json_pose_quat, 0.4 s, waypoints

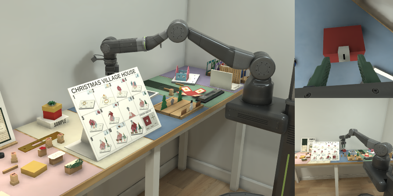R 746 330 947, 0 0 -100, 65 -76 0, 49. Base. Camera -585 1718 1580, 58 -74 -34, -78 -62 2
{"arm": {"position": [0.746, 0.330, 0.947], "rotation": [0.001, 0.939, 0.344, 0.000], "gripper": 0.049}, "base": [0.000, 0.000, 0.000]}

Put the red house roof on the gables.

{"arm": {"position": [0.748, 0.331, 0.921], "rotation": [0.002, 0.939, 0.343, 0.001], "gripper": 0.040}}
